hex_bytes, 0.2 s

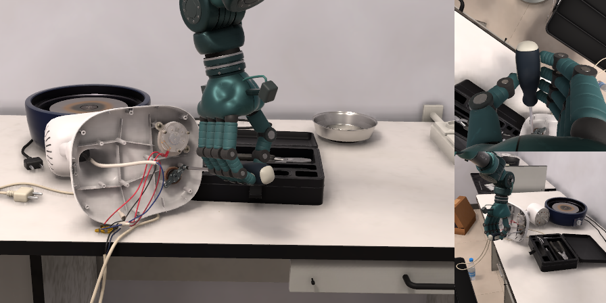R 35 377 1009, 22 97 -13, -81 10 -58, 24, tips 0 -24 145, 35 18 146, 12 19 146, -12 18 146, -35 16 146. Camera 510, 1 33 94, 100 -2 0

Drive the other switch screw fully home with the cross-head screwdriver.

8007F57FA6D48027FBED4800800800800800800800800800800800800800800800
